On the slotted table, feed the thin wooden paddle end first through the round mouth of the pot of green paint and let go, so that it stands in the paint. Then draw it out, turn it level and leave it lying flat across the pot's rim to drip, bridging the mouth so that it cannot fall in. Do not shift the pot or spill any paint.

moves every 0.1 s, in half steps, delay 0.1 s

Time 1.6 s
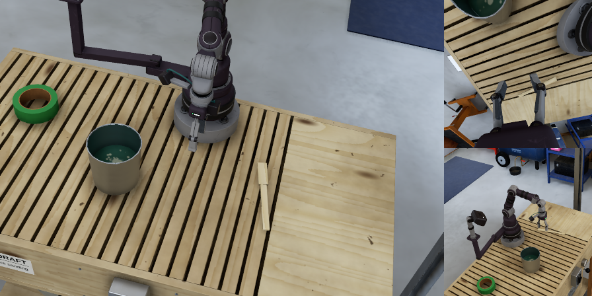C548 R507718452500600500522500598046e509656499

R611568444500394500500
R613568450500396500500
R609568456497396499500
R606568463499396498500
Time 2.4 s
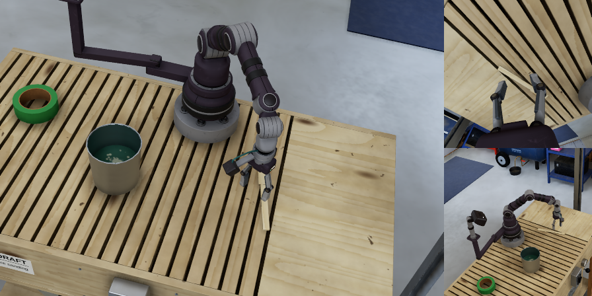C548 R540741439500600501418499557046e523671479

R543566489497408499500
R530566494497422499500
R517560495498444501500
R510550498500468500500
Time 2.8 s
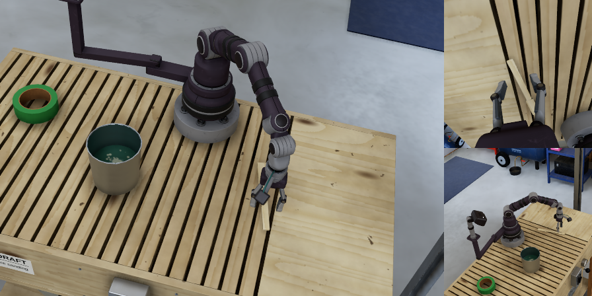C548 R547751437500600500401500511046e529679475

R504532498
hold
R500506500500498500500
hold
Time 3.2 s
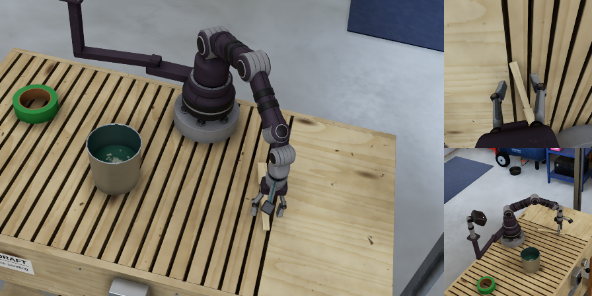C548 R547757437500600500400500501046e531684474

hold
R500502500
R501508497
R500514496
R500518496
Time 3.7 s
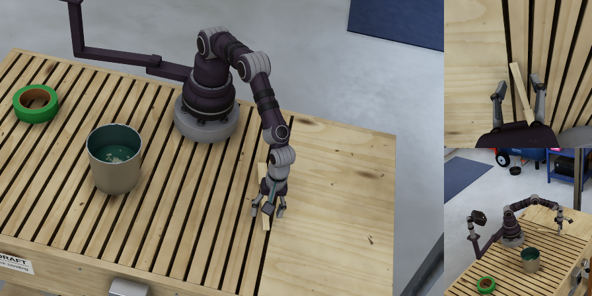C548 R547757437500600500400500500046e531684474

R500518496
R499514498
hold
hold
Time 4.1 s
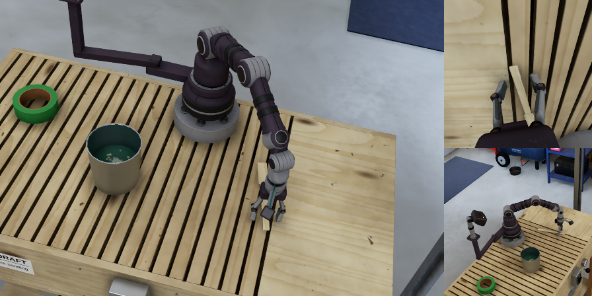C548 R547760436500600500400500500046e531687473

R500502500500500500460
R500500500500500500460
R502500499500500500460
hold
R500500500500500500460
